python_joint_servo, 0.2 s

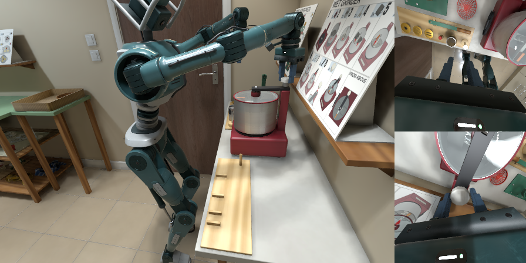R joints 104 -1 -91 40 -81 99 15, 586 -24 329, 1 0 -100, -45 89 0, 44. L joints 113 52 -88 103 -71 107 -133, 420 245 375, -2 1 -100, -12 -99 -1, 32. Torso joints 437. Base. Camera 306 -905 551, -11 88 -45, 99 8 -7
right.servo_j([1.807, -0.013, -1.586, 0.702, -1.408, 1.736, 0.255])
right.gripper.move(0.044)
left.servo_j([1.971, 0.916, -1.533, 1.797, -1.235, 1.872, -2.325])
left.gripper.move(0.032)
torso.move(0.437)
base.move(0.000, 0.000, 0.000)

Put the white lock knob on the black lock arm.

right.servo_j([1.809, -0.012, -1.588, 0.706, -1.412, 1.734, 0.256])
right.gripper.move(0.056)
